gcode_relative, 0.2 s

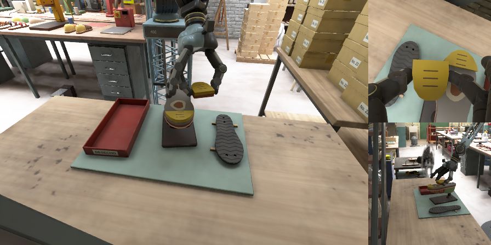R 814 227 208, 57 16 -81, 33 -94 4, 54, tips 0 -39 175, 30 94 177, 0 38 178, -30 94 176. Camera 1298 213 458, -78 -6 -62, -9 100 1

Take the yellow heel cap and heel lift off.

G91 G1 X37.6 Y29.1 Z-2.4 A-0.1 B0.3 C3.4 S38.2
